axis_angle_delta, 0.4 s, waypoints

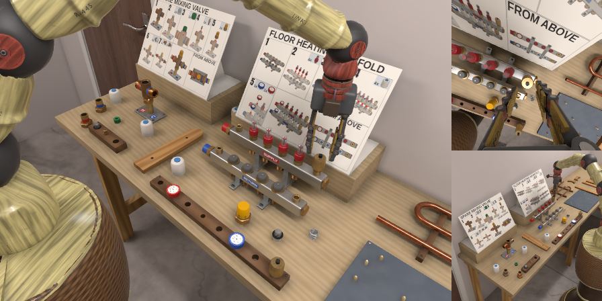R 501 -530 207, 1 -1 -100, 9 -100 1, 43. Base. Camera -201 -558 760, 70 29 -65, 38 -92 0

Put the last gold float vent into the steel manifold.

position: -11.3 1.1 1.9; rotation: 0.01 0.02 1.00 27.7; gripper: 4.7
base: 0.0 0.0 0.0
